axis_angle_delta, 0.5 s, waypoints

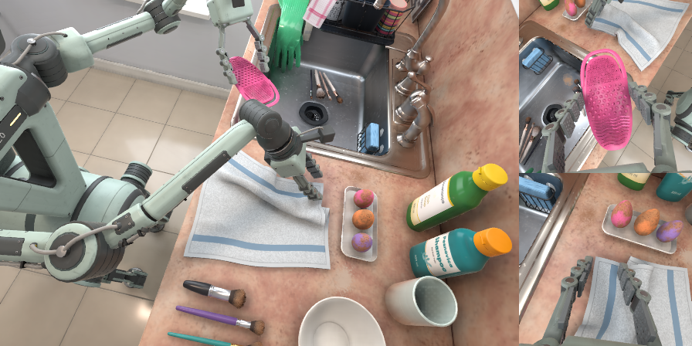R 782 85 38, 61 6 -79, 10 -100 0, 46. L 569 295 117, 46 -45 -77, -71 -71 0, 77. Camera 655 -224 591, 0 48 -88, 97 21 11

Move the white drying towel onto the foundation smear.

right position: 0.2 0.0 -1.5; rotation: 0.49 -0.55 -0.67 0.8; gripper: 0.6
left position: 0.0 0.0 0.0; gripper: 6.8
